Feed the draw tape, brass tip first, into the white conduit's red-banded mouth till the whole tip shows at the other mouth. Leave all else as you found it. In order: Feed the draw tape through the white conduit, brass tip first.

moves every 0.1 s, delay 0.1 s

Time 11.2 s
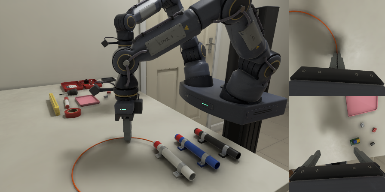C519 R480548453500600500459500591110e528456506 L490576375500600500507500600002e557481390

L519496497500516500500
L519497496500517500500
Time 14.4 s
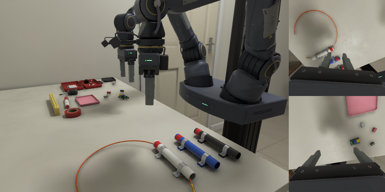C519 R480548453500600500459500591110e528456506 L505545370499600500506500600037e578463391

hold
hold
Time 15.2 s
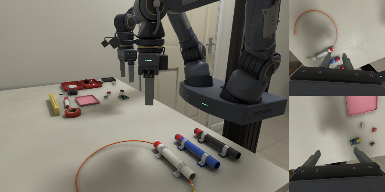C519 R480548453500600500459500591110e528456506 L505545370500600500507500600037e578463391

done
